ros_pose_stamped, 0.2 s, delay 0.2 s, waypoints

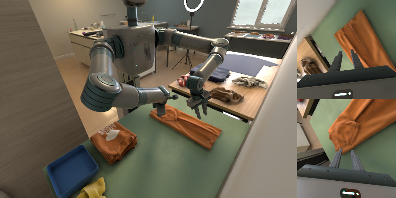R 349 -83 95, -34 34 -87, 64 -60 -48, 36. L 580 60 113, 18 31 -93, -39 -85 -36, 36. Base. Camera 806 -623 699, -59 57 -57, 71 70 -4
right_pose: {position: {x: 0.3486, y: -0.0833, z: 0.0949}, orientation: {x: -0.889, y: -0.384, z: 0.092, w: 0.233}}
right_gripper: {position: 0.0356}
left_pose: {position: {x: 0.5800, y: 0.0601, z: 0.1134}, orientation: {x: -0.960, y: 0.213, z: -0.058, w: 0.173}}
left_gripper: {position: 0.0355}
base: {forward: 0.0000, left: 0.0000, turn_left: 0.000}

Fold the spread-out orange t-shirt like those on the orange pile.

right_pose: {position: {x: 0.3281, y: -0.0843, z: 0.1005}, orientation: {x: -0.866, y: -0.466, z: 0.079, w: 0.161}}
left_pose: {position: {x: 0.4982, y: 0.0841, z: 0.1206}, orientation: {x: -0.934, y: 0.345, z: -0.030, w: 0.088}}
base: {forward: 0.0002, left: 0.0000, turn_left: 0.000}
